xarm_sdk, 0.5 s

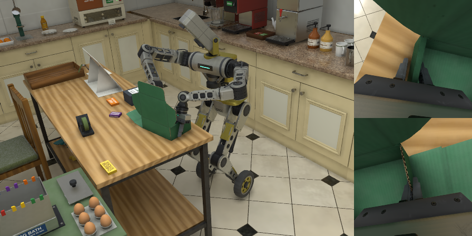R 519 -91 823, 35 -1 -94, -2 -100 0, 2. L 541 142 821, 37 -1 -93, -2 -100 0, 27. Base. Camera 1684 1323 1781, -62 -63 -46, -68 73 -8
right.set_servo_cartesian([519.5, -91.5, 823.2, 180.0, -20.7, -1.2])
right.set_gripper_position(19)
left.set_servo_cartesian([540.9, 141.8, 821.3, 180.0, -21.9, -1.4])
left.set_gripper_position(207)
base.move(0.0, 0.0, 0.0)

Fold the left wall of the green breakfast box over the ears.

right.set_servo_cartesian([519.3, -91.6, 814.9, 179.9, -20.1, -0.9])
right.set_gripper_position(3)
left.set_servo_cartesian([541.4, 139.5, 822.0, 179.9, -21.9, -1.7])
left.set_gripper_position(231)
